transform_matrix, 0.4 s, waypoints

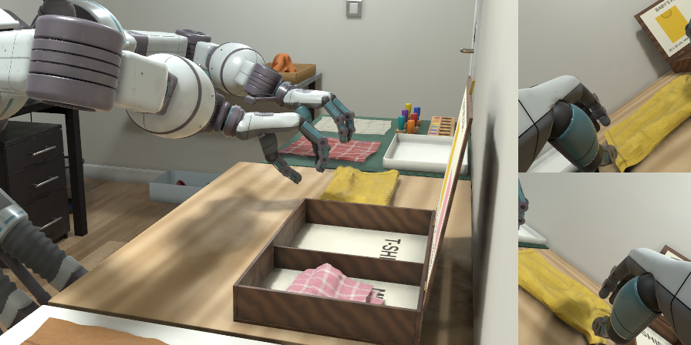R 714 41 91, 51 13 -85, 82 21 53, 34, tips 21 31 153, 30 85 155, 6 86 155. L 720 316 91, 53 -13 -84, -82 20 -54, 34, tips 22 -30 153, 30 -85 155, 6 -85 155. Base. Camera 998 -1203 438, -29 92 -27, 95 30 0
right matrix: -0.245 0.822 0.513 0.714 0.969 0.207 0.132 0.041 0.002 0.530 -0.848 0.091; gripper: 0.034; thumb: 0.021 0.031 0.153; index: 0.030 0.085 0.155; middle: 0.006 0.086 0.155
left matrix: -0.238 -0.817 0.525 0.720 -0.971 0.201 -0.128 0.316 -0.001 -0.541 -0.841 0.091; gripper: 0.034; thumb: 0.022 -0.030 0.153; index: 0.030 -0.085 0.155; middle: 0.006 -0.085 0.155
base: 0.000 0.000 0.000

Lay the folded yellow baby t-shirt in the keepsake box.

right matrix: -0.291 0.825 0.485 0.714 0.957 0.255 0.140 0.041 -0.009 0.505 -0.863 0.093; gripper: 0.047; thumb: 0.021 0.024 0.153; index: 0.030 0.092 0.154; middle: 0.006 0.092 0.155
left matrix: -0.287 -0.820 0.495 0.726 -0.958 0.249 -0.142 0.315 -0.007 -0.515 -0.857 0.094; gripper: 0.048; thumb: 0.022 -0.023 0.153; index: 0.030 -0.092 0.155; middle: 0.006 -0.092 0.155
